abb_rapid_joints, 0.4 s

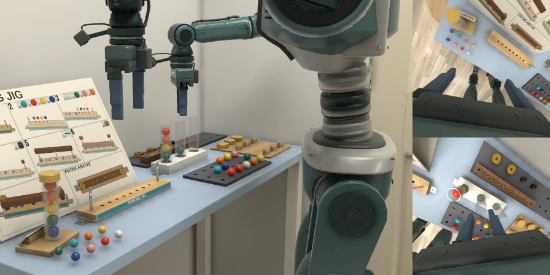R joints 48 68 -60 106 73 -85 12, 410 -351 160, 0 0 -100, 39 -92 0, 32. L joints 107 35 -115 114 -83 71 -105, 399 122 250, 0 0 -100, 0 -100 0, 110. Torso joints 507. Base. Camera 48 1101 431, 19 -95 -23, -98 -20 0
T_ROB_R: MoveAbsJ [48.1,67.6,-60.0,106.5,73.2,-85.2,12.5], vmax, fine, tool0;
T_ROB_R: g_MoveTo 32.3;
T_ROB_L: MoveAbsJ [107.3,35.0,-114.7,114.1,-82.6,71.2,-105.0], vmax, fine, tool0;
T_ROB_L: g_MoveTo 110.0;
Set_torso [506.7];
Set_base [0.0,0.0,0.0];

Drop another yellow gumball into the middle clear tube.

T_ROB_R: MoveAbsJ [39.2,80.8,-61.4,117.2,73.4,-74.4,13.6], vmax, fine, tool0;
T_ROB_R: g_MoveTo 35.3;
T_ROB_L: MoveAbsJ [107.3,34.9,-114.7,114.0,-82.6,71.2,-105.1], vmax, fine, tool0;
Set_base [-0.2,-0.1,0.0];
